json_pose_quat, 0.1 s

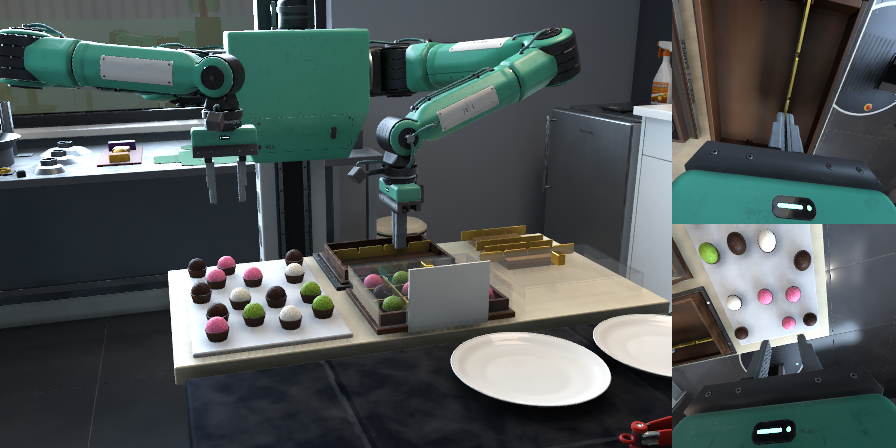R 504 -194 922, 0 0 -100, 0 -100 0, 39. L 476 133 799, 1 0 -100, -100 -5 -1, 1. Base. Camera 1707 -236 1205, -94 19 -28, 20 98 -2
{"right": {"position": [0.504, -0.194, 0.922], "rotation": [0.002, 1.000, 0.000, -0.002], "gripper": 0.039}, "left": {"position": [0.476, 0.133, 0.799], "rotation": [0.003, -0.725, 0.688, -0.002], "gripper": 0.001}, "base": [0.000, 0.000, 0.000]}

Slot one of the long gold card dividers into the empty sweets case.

{"left": {"position": [0.476, 0.133, 0.793], "gripper": 0.000}, "base": [0.000, 0.000, 0.001]}
